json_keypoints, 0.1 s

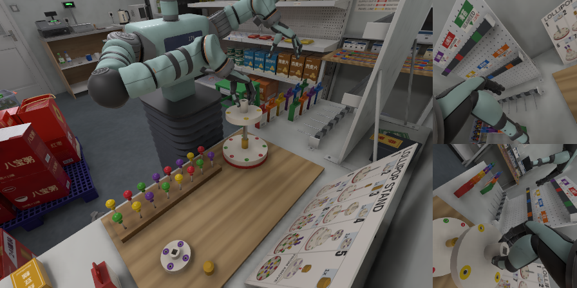R 429 -35 263, 29 -12 -95, 37 93 0, 22, tips 13 21 104, 19 56 105, 3 55 105. L 421 202 357, 0 0 -100, -87 -50 0, 81, tips 13 10 103, 18 -89 104, 3 -90 105. Base. Camera 838 -525 577, -60 52 -61, 69 72 -7
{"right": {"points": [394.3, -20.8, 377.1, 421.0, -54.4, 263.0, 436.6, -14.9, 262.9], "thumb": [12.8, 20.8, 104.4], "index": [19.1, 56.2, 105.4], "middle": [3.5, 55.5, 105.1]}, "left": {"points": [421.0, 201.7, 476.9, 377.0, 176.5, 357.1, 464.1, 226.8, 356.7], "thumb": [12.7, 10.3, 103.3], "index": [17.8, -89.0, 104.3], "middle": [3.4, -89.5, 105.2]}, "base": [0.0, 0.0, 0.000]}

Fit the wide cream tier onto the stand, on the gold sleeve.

{"right": {"points": [380.5, 5.8, 372.4, 409.5, -21.5, 258.4, 420.1, 3.9, 258.3], "thumb": [15.3, 46.1, 95.3], "index": [17.4, 39.2, 99.5], "middle": [3.9, 47.4, 102.1]}, "left": {"points": [420.9, 202.0, 476.9, 377.0, 176.7, 357.0, 464.1, 227.0, 356.7]}}
